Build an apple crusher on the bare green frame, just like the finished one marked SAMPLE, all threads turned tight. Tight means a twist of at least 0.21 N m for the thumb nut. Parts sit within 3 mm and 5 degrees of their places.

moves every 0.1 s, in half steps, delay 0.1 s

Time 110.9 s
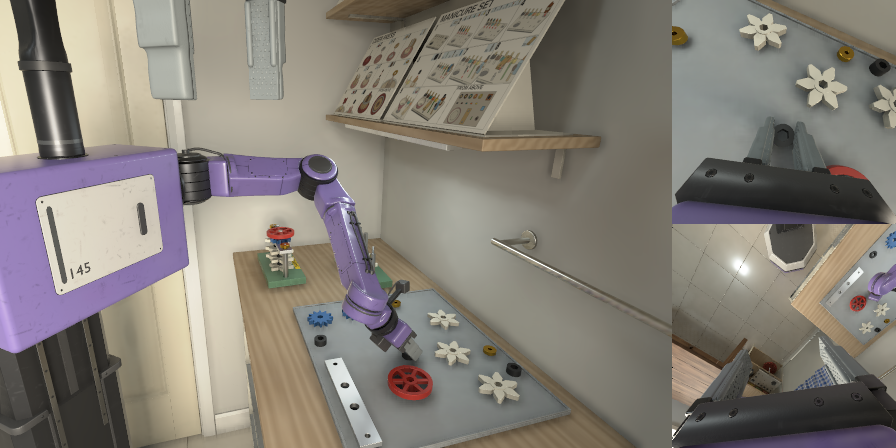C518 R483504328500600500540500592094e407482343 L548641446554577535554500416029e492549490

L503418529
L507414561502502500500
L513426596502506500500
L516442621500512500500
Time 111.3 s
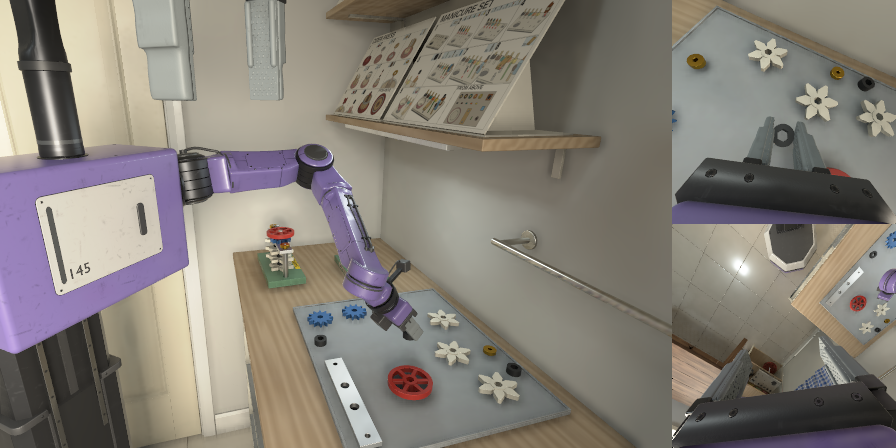C518 R483504328500600500540500592094e407482343 L549627453555576534553500415029e488543500

L519456635500514500500
L520460639500516500500
L516460641500518500500
L512460640500518500500
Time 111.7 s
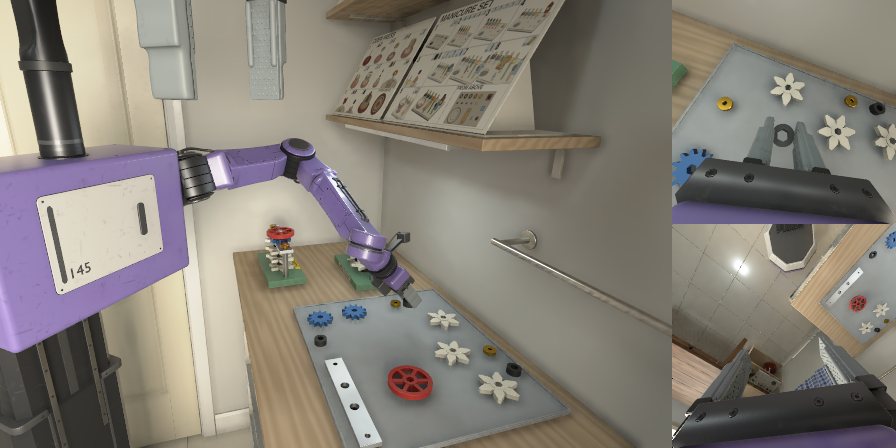C518 R483504328500600500540500592094e407482343 L552620476557577529545500411029e473543519

L504460639500518500500
L496458638502518498500
L486460639502518498500
L478458638500516498500e374554546
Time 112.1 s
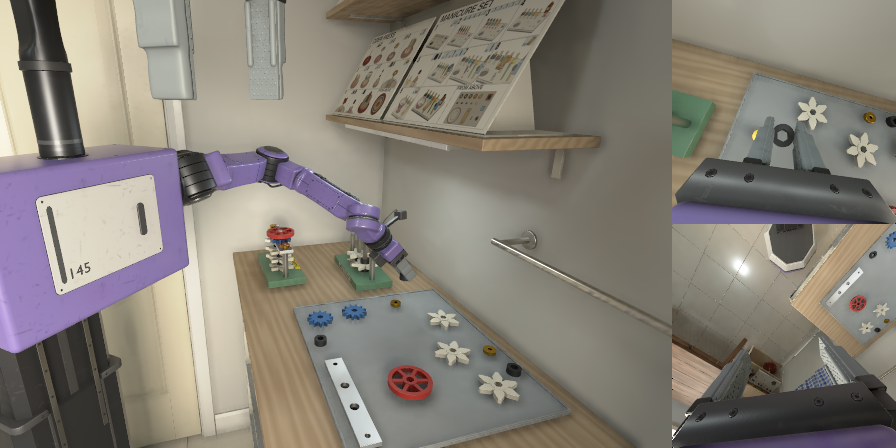C518 R483504328500600500540500592094e407482343 L552614498560577522535500406029e452552533

L468460637500516500500
L460458634500516500500
L451458631502518500500
L445460628502518500500
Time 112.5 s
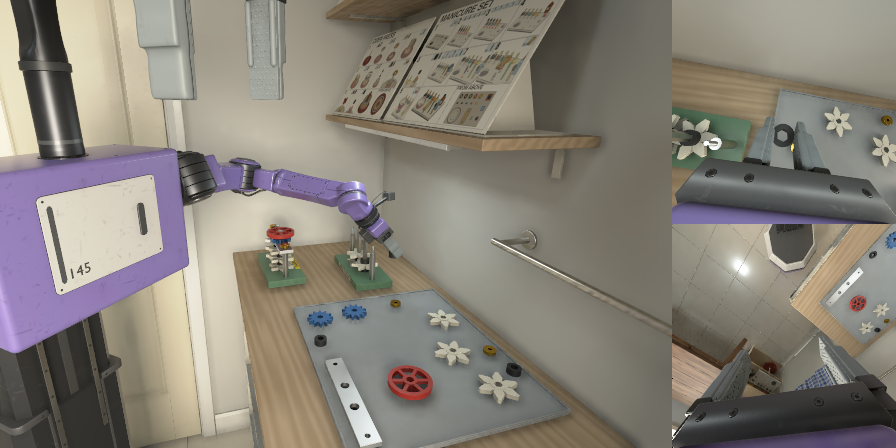C518 R483504328500600500540500592094e407482343 L546607520562577516526499404029e433559537

L439460628502518500500
L437462626500518500500
L437466628500518500500
L441476628500516500500
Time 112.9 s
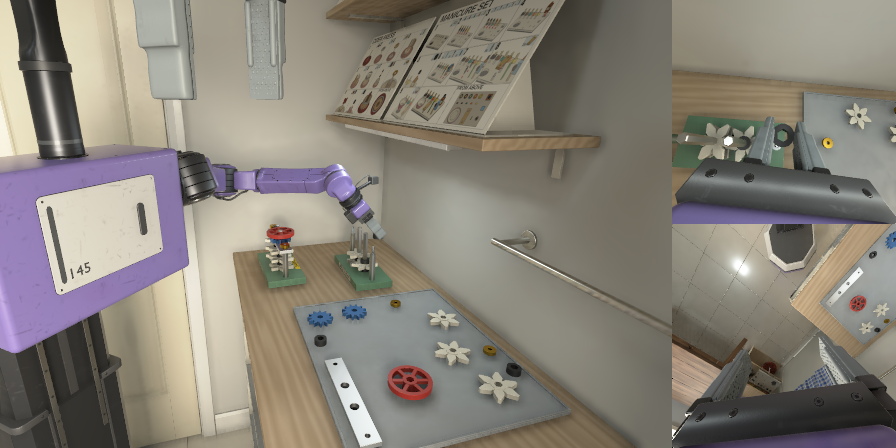C518 R483504328500600500540500592094e407482343 L536601541563577510516500401029e418562537

L447490629500514500500
L457504624500510500500
L468514603
L481518578
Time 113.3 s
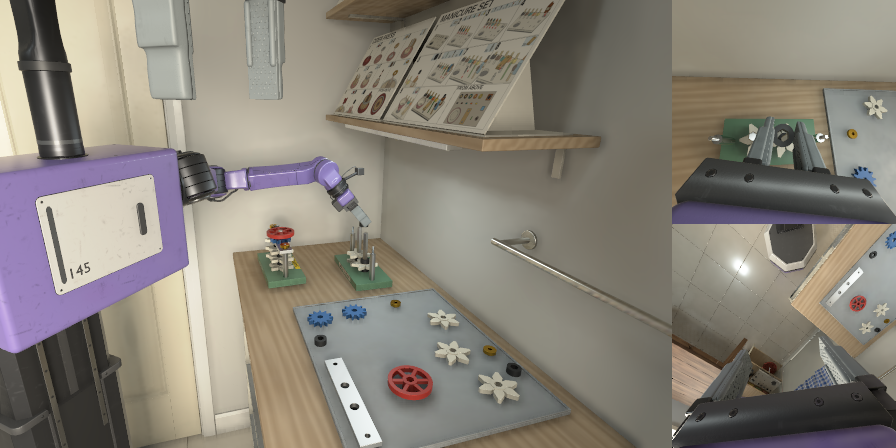C518 R483504328500600500540500592094e407482343 L528600561564577505509499400029e413563536

L489514545
hold
hold
hold
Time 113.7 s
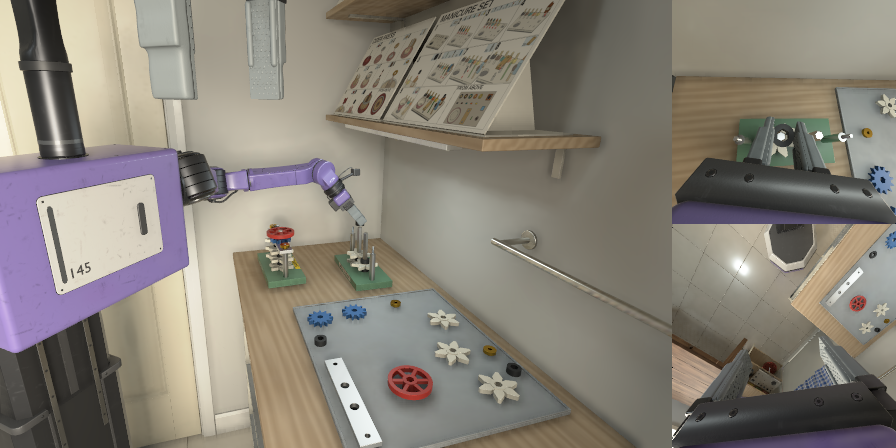C518 R483504328500600500540500592094e407482343 L527602567564577506509500400029e413564536

hold
L500500500
L500502500
L500504500500502500500
L500508500
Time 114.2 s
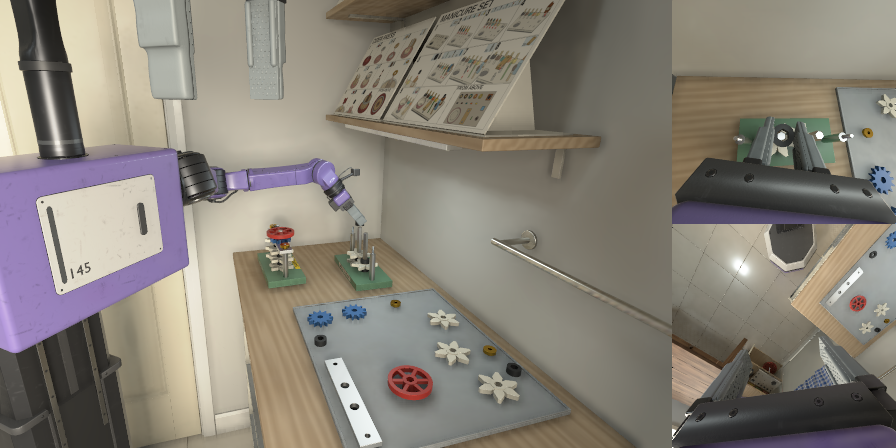C518 R483504328500600500540500592094e407482343 L527602567564577506509500400029e413564536

L500510500
L500512500
L500512500
L500510500
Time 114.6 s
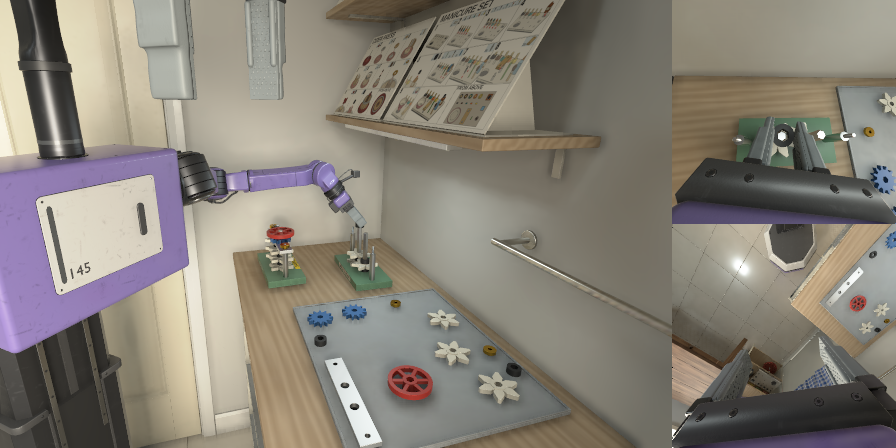C518 R483504328500600500540500592094e407482343 L527604567564577505509500400029e413565536

L500510500
L500508500
hold
hold
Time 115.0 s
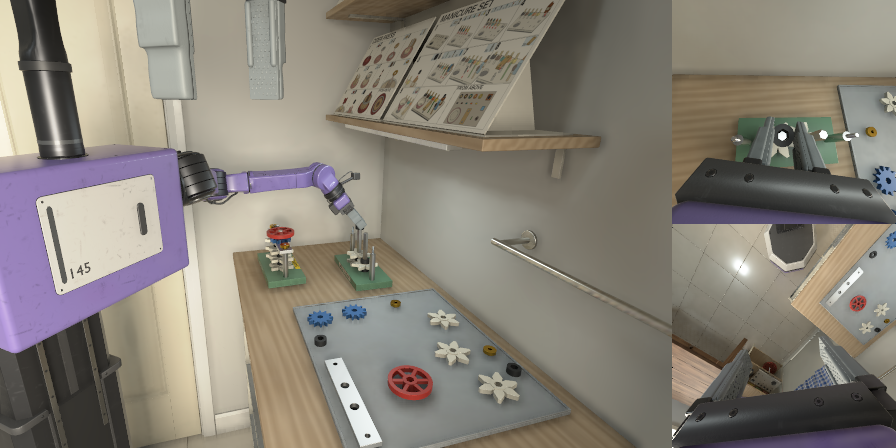C518 R483504328500600500540500592094e407482343 L527606567564577505509500400029e413565536

hold
L498526500
L498554500
L500584500
L500596500
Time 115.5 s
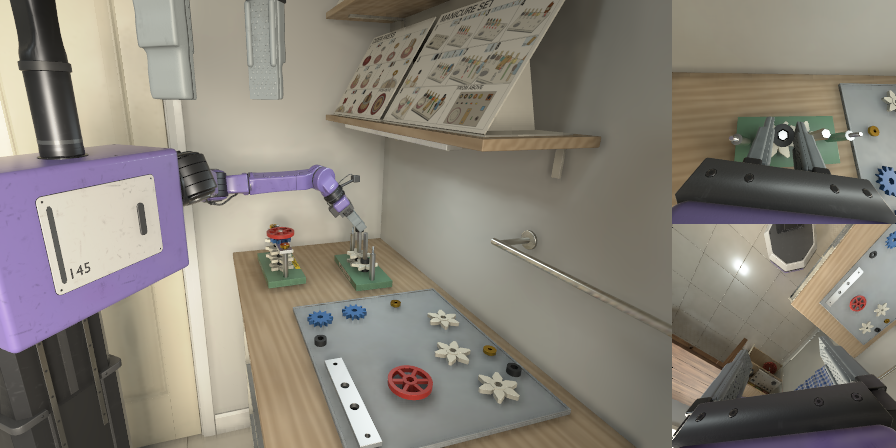C518 R483504328500600500540500592094e407482343 L527610567564577505509500400029e414567535

L500590500
L498572500
L498544498
L498522498500500498510
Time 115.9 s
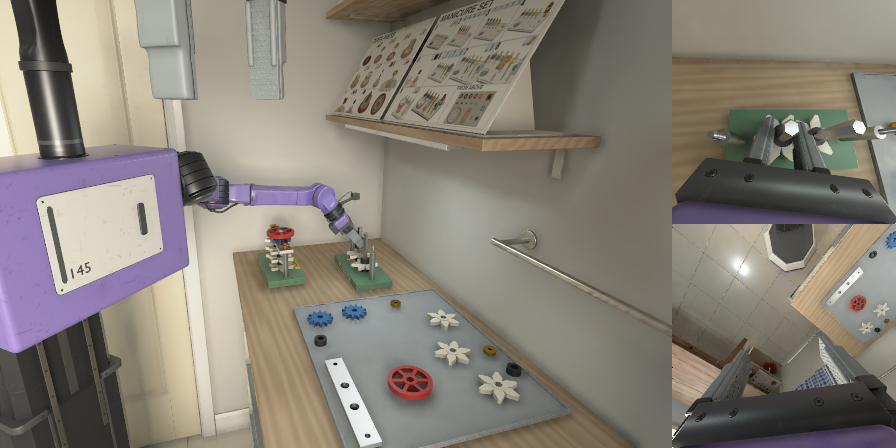C518 R483504328500600500540500592094e407482343 L527625567564577505509499400029e415571534

hold
L500502500
hold
hold
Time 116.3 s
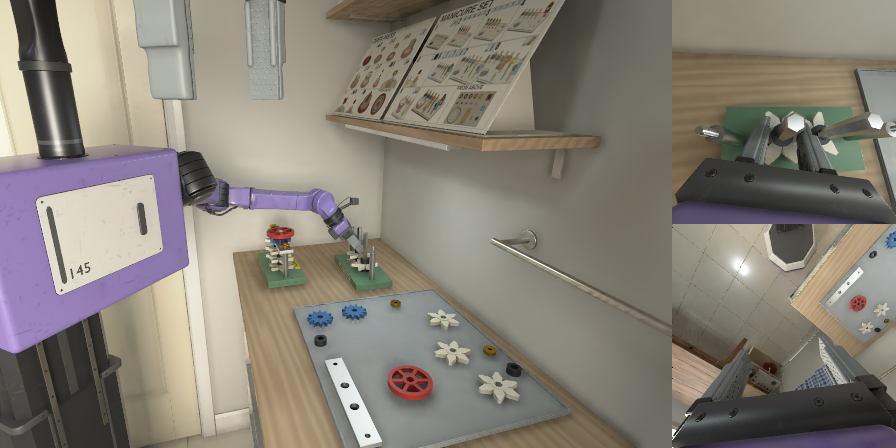C518 R483504328500600500540500592094e407482343 L527626567564576505508500400039e415572534

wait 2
L500472500
L500440500
L500402500
L502382496
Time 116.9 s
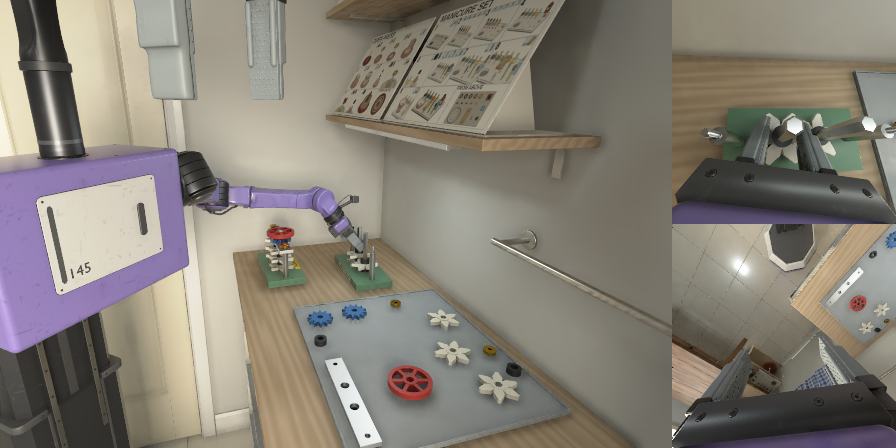C518 R483504328500600500540500592094e407482343 L527621567565576505509500400039e414570535

L516390484500502502500
L536414468
L563458447500504502500
L587496430500506500500
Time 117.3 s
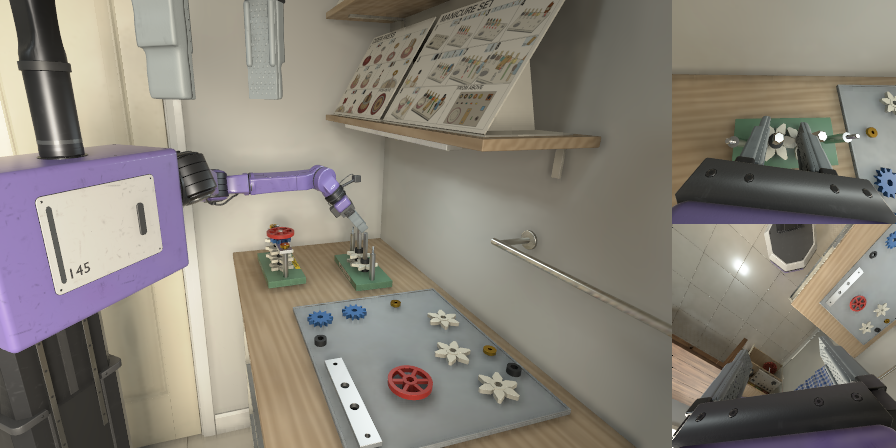C518 R482504328500600500540500592094e407482343 L530604565564577505508500400039e416564537

L600524415500506500500
L605534408502506498507
L598536399502506498500
L591536392500508498508
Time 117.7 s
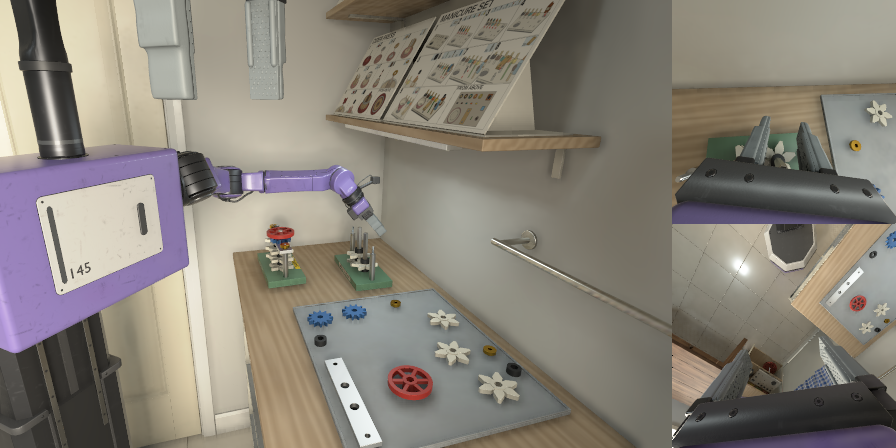C518 R483504328500600500540500592094e407482343 L546608551564577503505500400046e430562537

L576536382500508500500
L565538375500508500505
L548540367500508500500
L536540363
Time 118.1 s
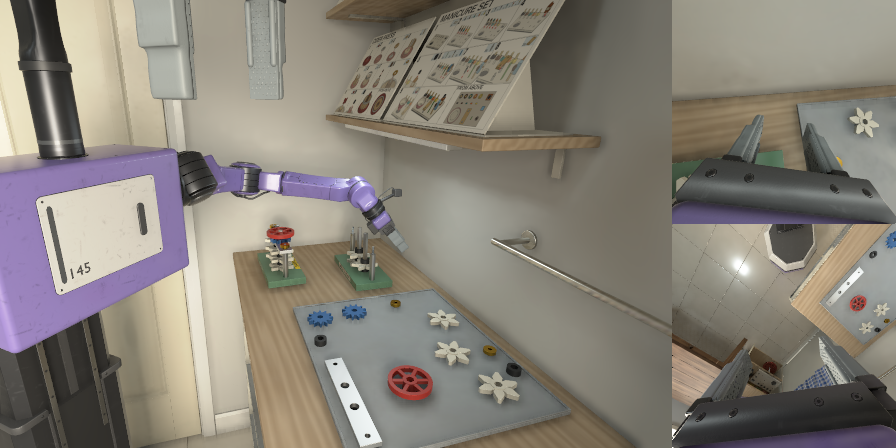C518 R483504328500600500540500592094e407482343 L559614532564577500500500400056e442558536

L522538360500506498500
L514538359500508500500
L514542359500508500500
L518546361498508500503
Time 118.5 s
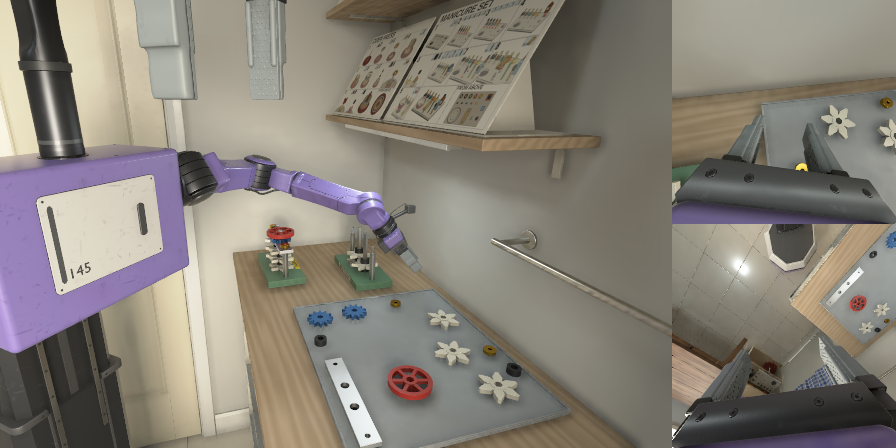C518 R483504328500600500540500592094e407482343 L563620510564577498497501400056e452553533

L525552372
L529554385500504500500e604452436
L529550409500504500500
L524540430
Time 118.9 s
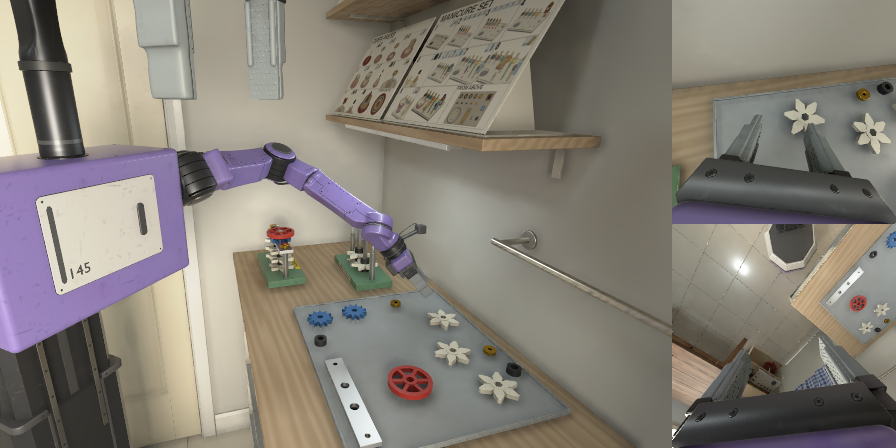C518 R483504328500600500540500592094e407482343 L568628489564577497494501400059e469544523

L515524459
hold
hold
hold
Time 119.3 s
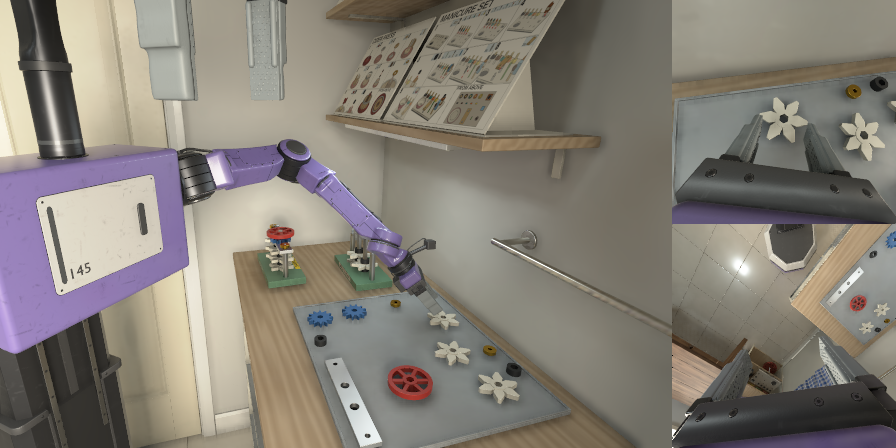C518 R483504328500600500540500592094e407482343 L570633482564577496493500400059e474544519

L500500500
hold
L500510500
L498530500
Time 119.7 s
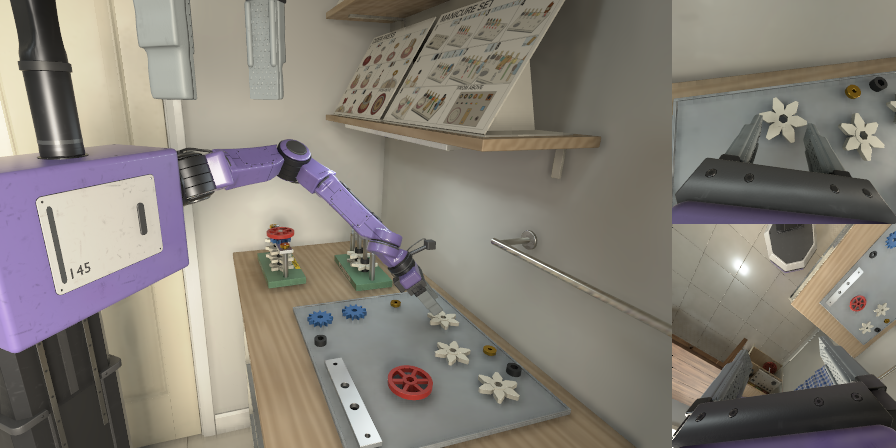C518 R483504328500600500540500592094e407482343 L570633482564576496493500400059e474544519

L498544500
L498550498
L498538498
L498526500
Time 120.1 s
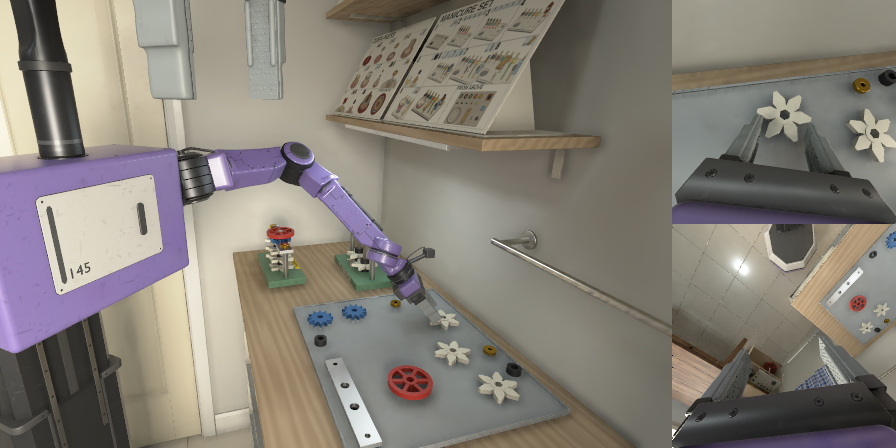C518 R483504328500600500540500592094e407482343 L570640482564577496493500400059e477546516

hold
hold
L500500500
hold
L500500500500500500460
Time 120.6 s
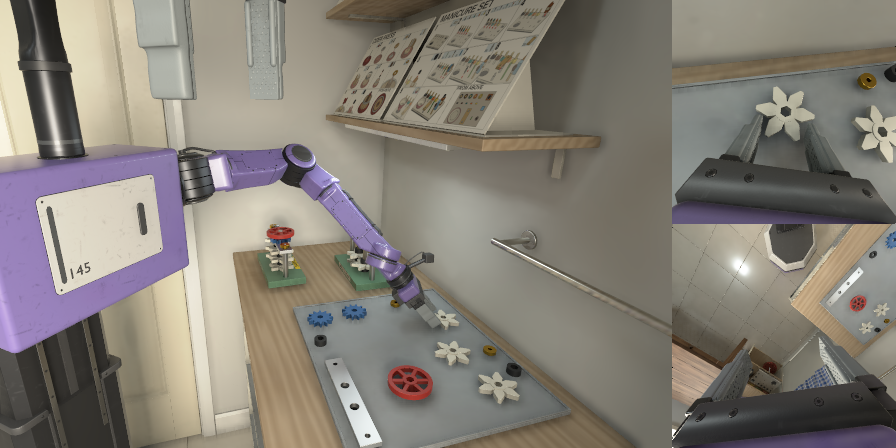C518 R483504328500600500540500592094e407482343 L570641482564576496493500400059e477547515

L500500500500500500460
L500500500500500500460
L500500500500498500490
L500500500500500500490
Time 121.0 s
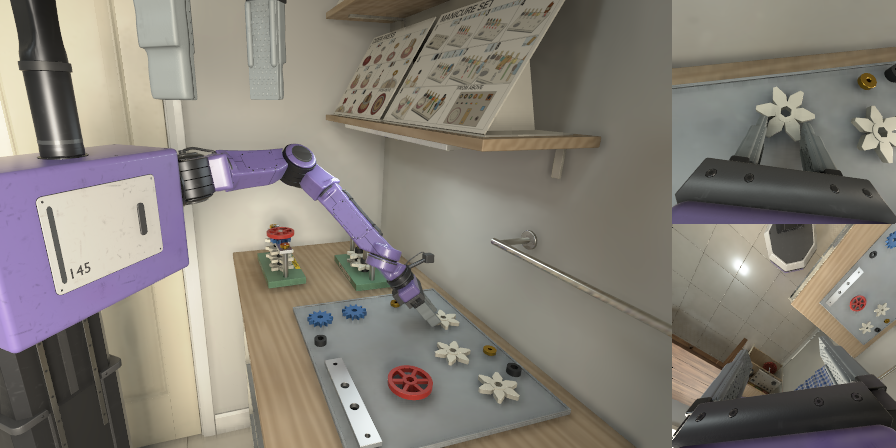C518 R483504328500600500540500592094e407482343 L570642482564576496493500400046e477547515

L500500500500500500490
hold
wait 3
L500474500
L500446504
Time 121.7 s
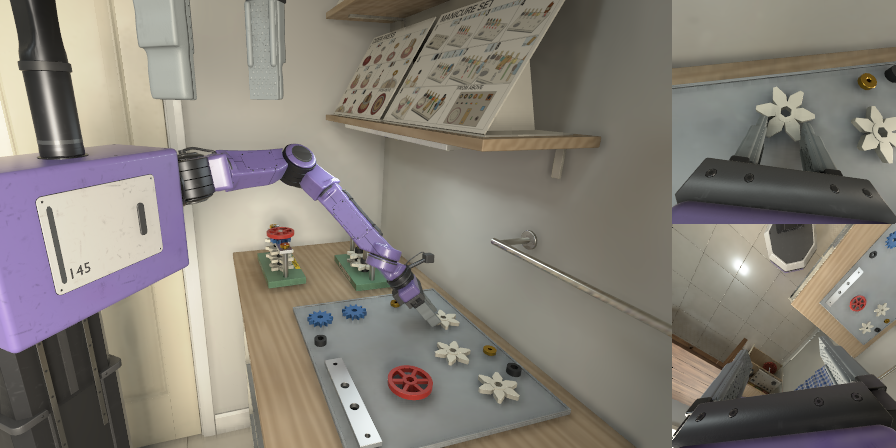C518 R483504328500600500540500592094e407482343 L570641482564577496493500400046e477546515

L497416526500496500500
L492404551500492500500
L488412587500484500500
L485426611500478500500
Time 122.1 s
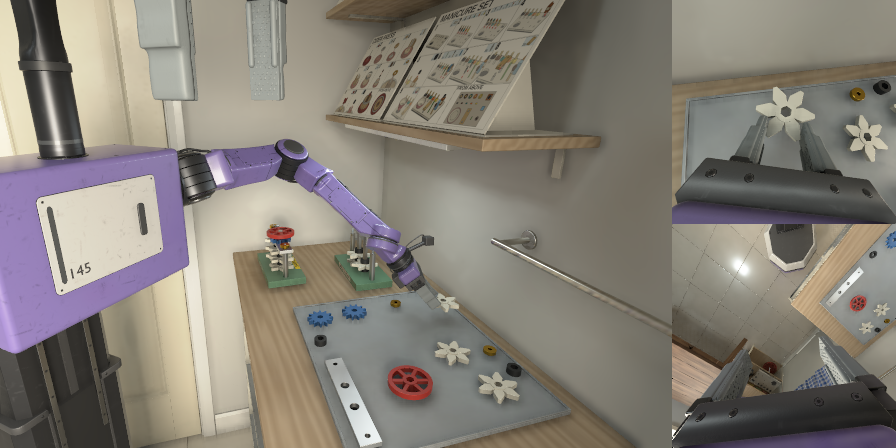C518 R483504328500600500540500592094e407482343 L569627489565576498497500400046e468544523

L481438627500472500500
L475442630500470500500
L463440629500470500500
L448438623500470500500
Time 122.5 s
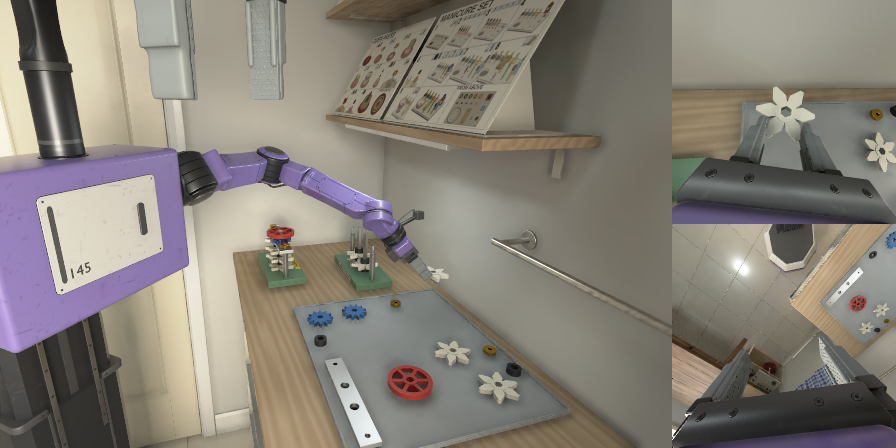C518 R483504328500600500540500592094e407482343 L565617509564576508512500401046e454552532

L429438611500468500500e400558529
L414438601502468500500
L399440589502468500500
L390440580502468500500
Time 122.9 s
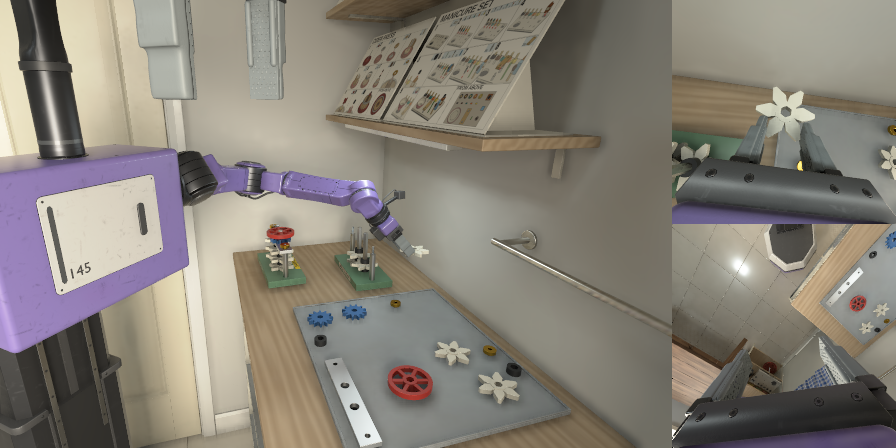C518 R483504328500600500540500592094e407482343 L553607526562576518528499404046e437561536

L384448579502468500500
L384460581502468500500
L391480586502474500500
L405496588502480500500
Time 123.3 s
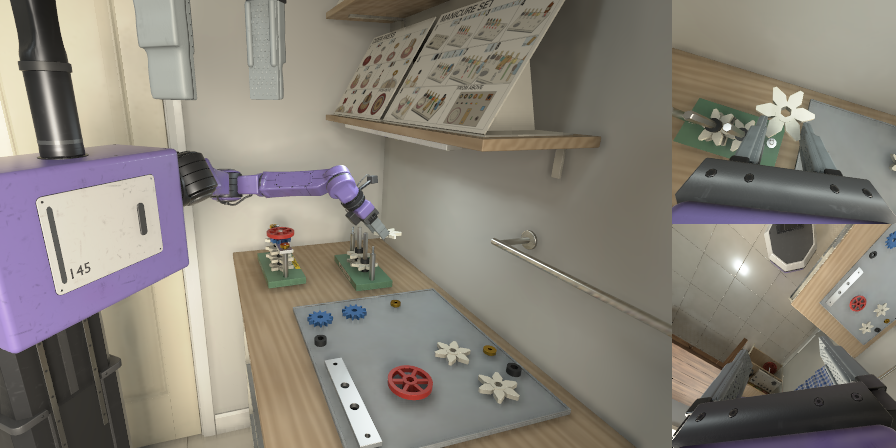C518 R483504328500600500540500592094e407482343 L534600538558576528544500410046e420566536

L427510576
L449514560
L470512537
L486506516500498500500
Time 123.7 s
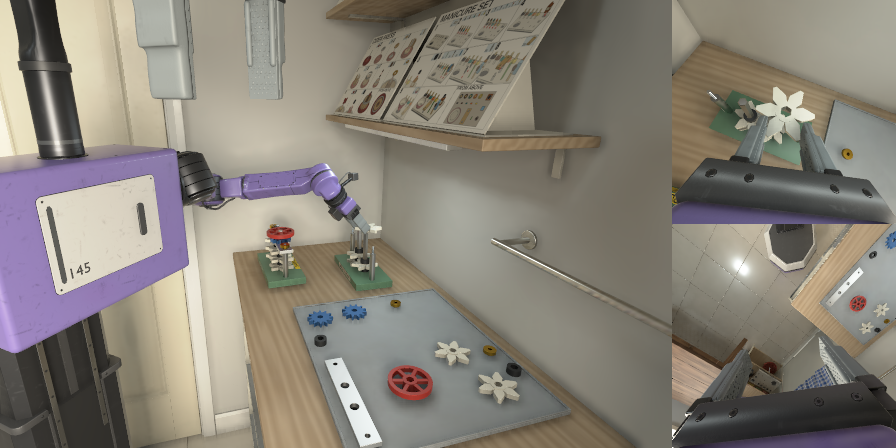C518 R483504328500600500540500592094e407482343 L524602549557576532548500412046e410569534

hold
hold
hold
hold
L500502502
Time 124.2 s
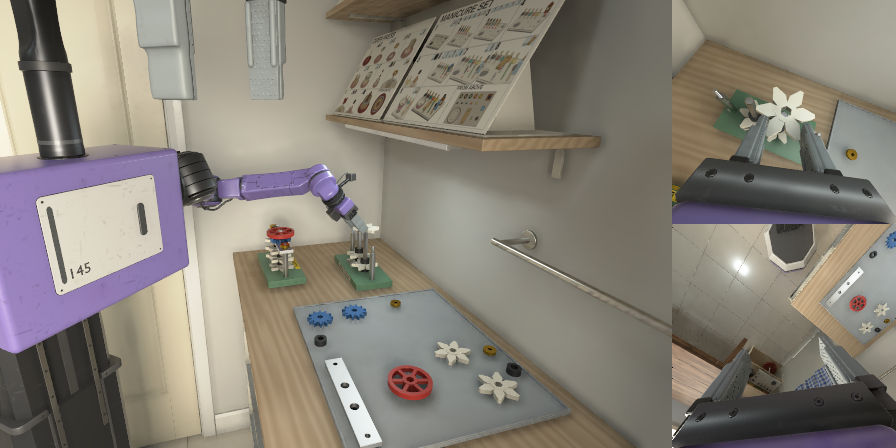C518 R483504328500600500540500592094e407482343 L524602550557576532549500413046e409569534

L500504502
L500508500
L500510500
L500512500
L500510500
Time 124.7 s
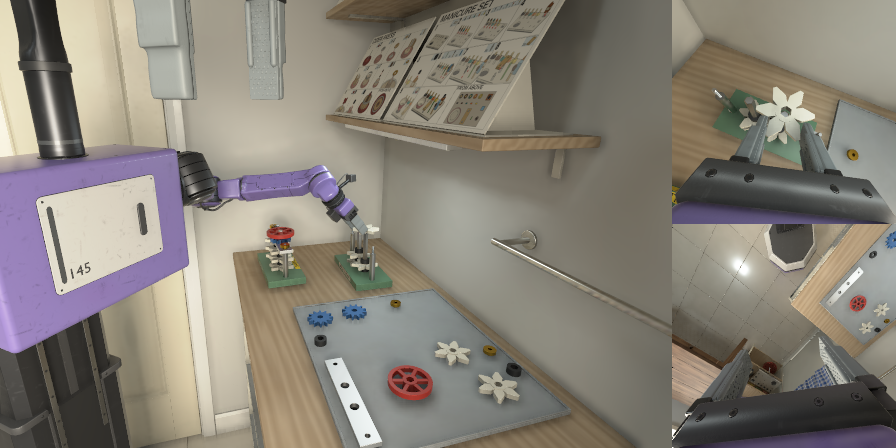C518 R483504328500600500540500592094e407482343 L524603550557576532549500413046e409569534

L500510500
L500510500
L500510500
hold
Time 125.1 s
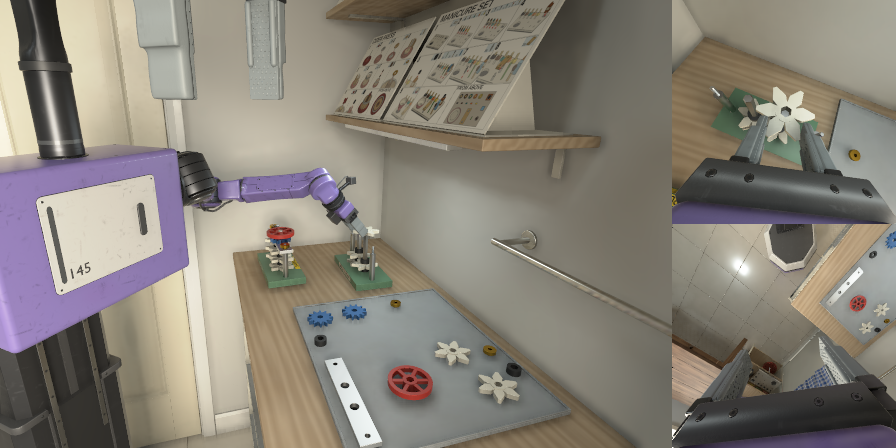C518 R483504328500600500540500592094e407482343 L524605550557576532549500413046e409570534

hold
hold
hold
L498524500
L498552500
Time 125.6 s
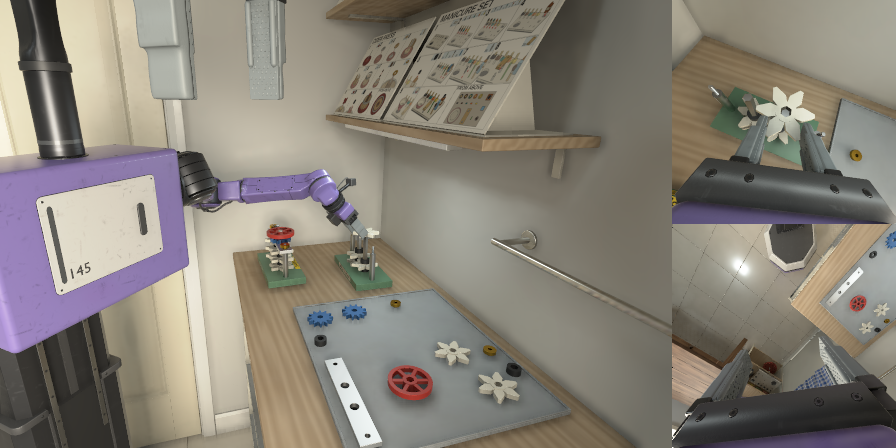C518 R483504328500600500540500592094e407482343 L524606550557576532549500413046e409570534

L498584500
L500596498
L500590498
L500572498
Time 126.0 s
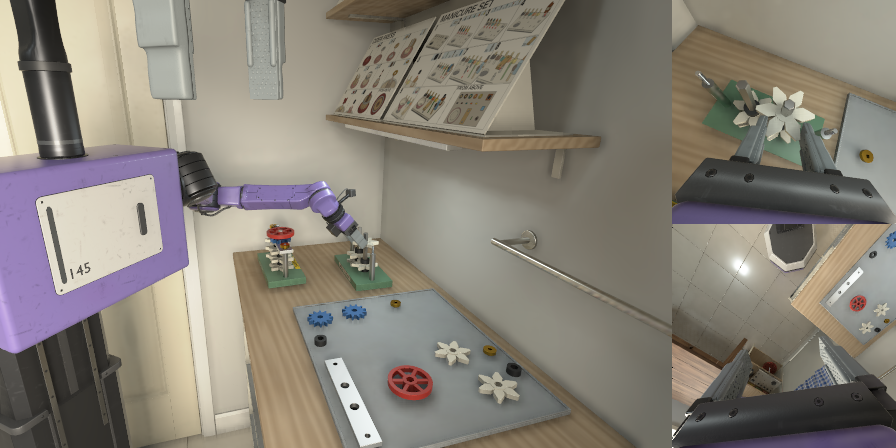C518 R483504328500600500540500592094e407482343 L524619550557576532549500413046e409574532

L498544500
L498522500500500500510
hold
hold
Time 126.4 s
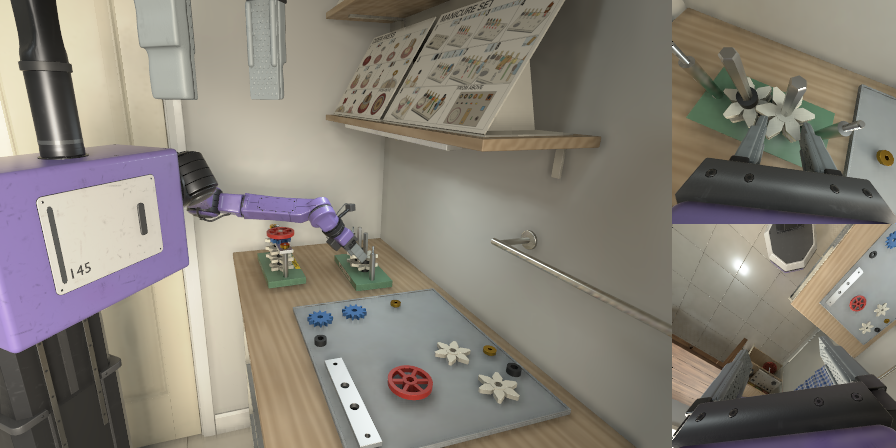C518 R483504328500600500540500592094e407482343 L524626550557576532549500413056e409576531

hold
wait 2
L500472498
L500440498
L500402498
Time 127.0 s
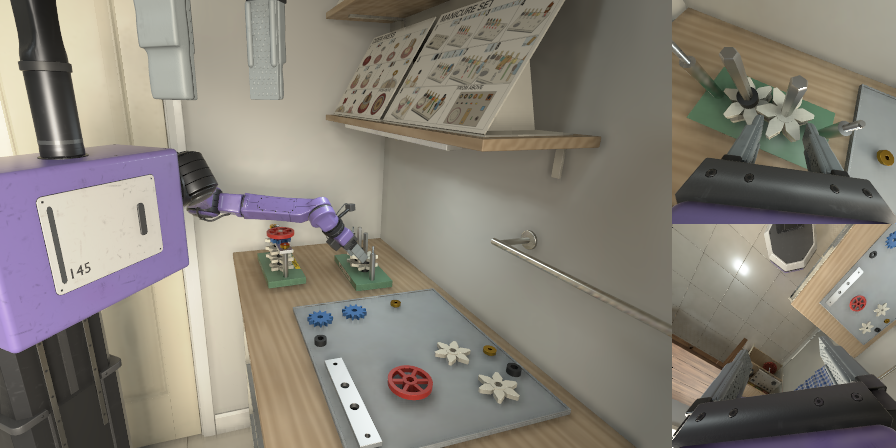C518 R483504328500600500540500592094e407482343 L524623550557576532549500413056e409575532

L502382496
L514388482500506500500
L531410459500512500500
L554452430500524502500
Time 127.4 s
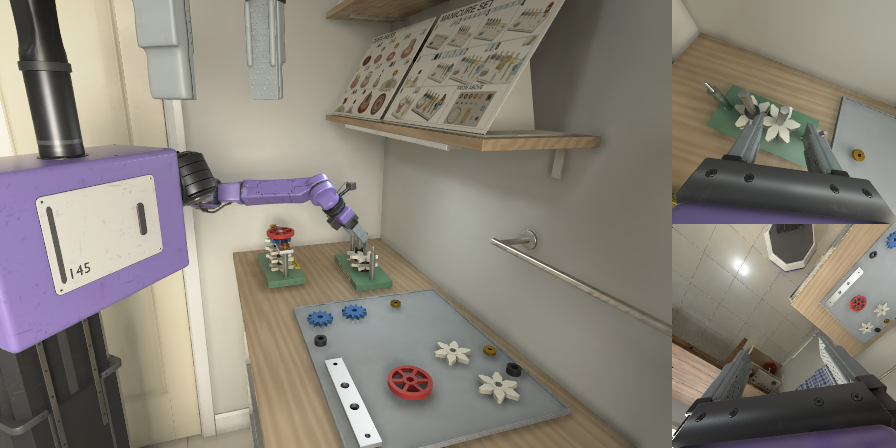C518 R483504328500600500540500592094e407482343 L526605547558576530547500412056e410569534

L573488406500534502500
L585512391500544500500
L588520385500550500497
L584522383500552500500
